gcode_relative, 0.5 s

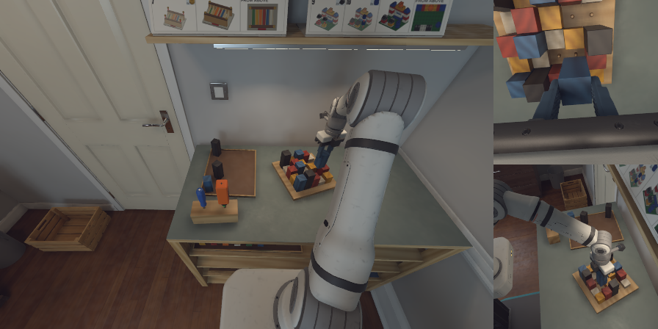R 623 -187 183, 1 0 -100, 33 -94 0, 36. Base. Camera 4 151 755, 69 1 -72, 1 -100 0

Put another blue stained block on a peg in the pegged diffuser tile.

G91 G1 X-0.8 Y-0.2 Z-34.7 A0.0 B0.0 C0.0 S28.1
